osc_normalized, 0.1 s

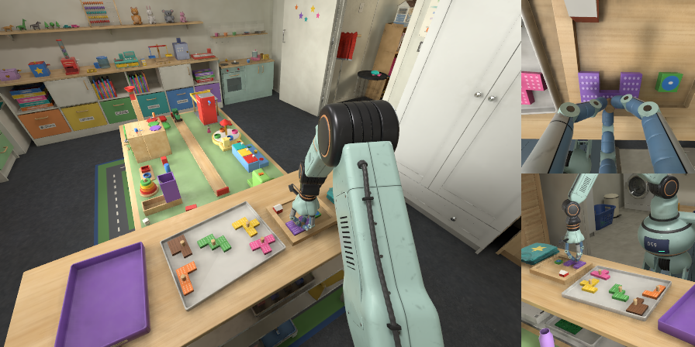R 426 -268 54, 0 0 -100, -53 -85 0, 9, tips 0 -10 146, 12 7 146, -12 7 146. Base. Camera 44 164 750, 66 -42 -63, -54 -84 0

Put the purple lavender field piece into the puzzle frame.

[0.001, -0.001, -0.010, 0.000, 0.000, 0.000, 1.00, 0.000, 0.000, 0.000, 0.000, 0.000, 0.000, 0.000, 0.000, 0.000, 0.000, 0.000, 0.000]
